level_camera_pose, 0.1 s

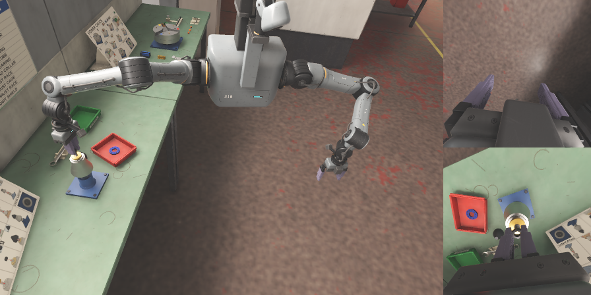R -526 905 810, 0 100 0, -26 0 -97, 18. L 624 1125 909, 0 100 0, -100 0 -9, 94. Base. Camera 2043, 6 72 69, 100 -8 0
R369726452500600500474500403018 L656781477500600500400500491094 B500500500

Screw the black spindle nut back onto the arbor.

R369728453500600500474500403000
